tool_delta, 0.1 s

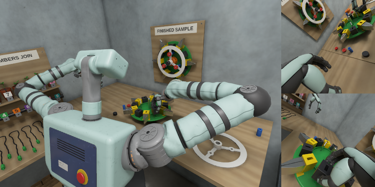R 36 417 709, -29 95 7, -30 -16 94, 28, tips 14 17 104, 21 59 105, 5 58 105. L -345 344 937, 0 100 -1, -90 0 -43, 49, tips 13 -9 104, 20 -70 105, 5 -70 105. Base. Camera 1363, -4 41 91, 99 11 0

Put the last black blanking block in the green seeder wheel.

R498499505500500500486t502528490i498486496m500487495 L500500500500500500499t500500501m500500500 B500500500
